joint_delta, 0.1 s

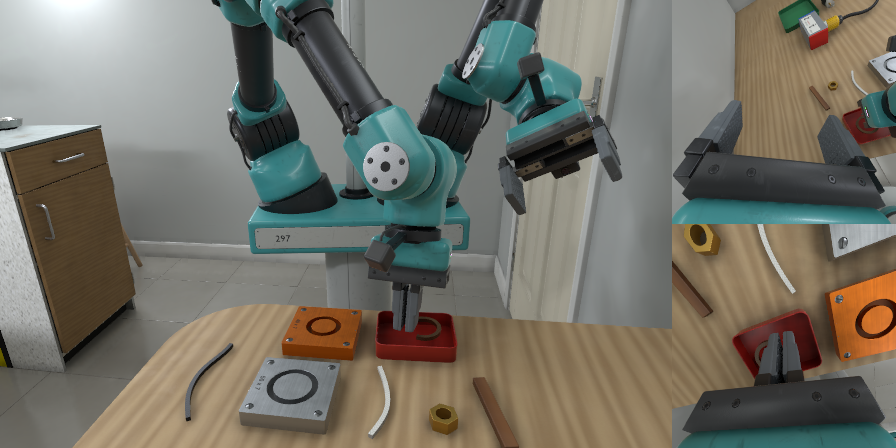R joints -24 53 97 129 -38 81, 569 59 842, 24 -8 -97, -29 -96 1, 4. L joints -8 19 137 11 -38 120, 562 231 1015, 88 -16 -44, -39 -78 -49, 94. Camera 1085 0 1165, -94 -5 -35, -4 100 -4

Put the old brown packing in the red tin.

R503512499486508513496
